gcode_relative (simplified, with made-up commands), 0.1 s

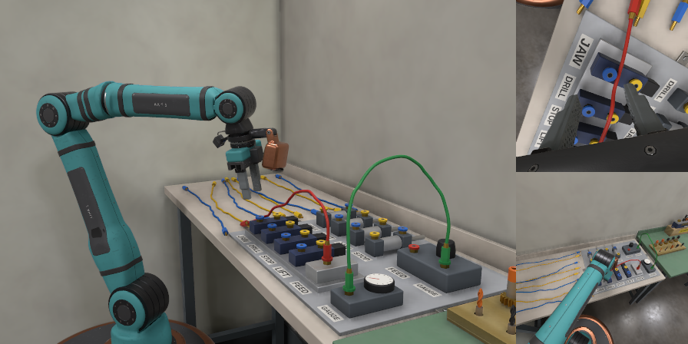R 407 -111 139, 16 5 -99, 43 89 12, 50. Camera 444 -1340 453, -2 98 -21, 100 1 -2

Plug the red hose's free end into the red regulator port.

G91 G1 X-4.3 Y20.4 Z-7.0 A0.1 B2.3 C-3.9 S50.1
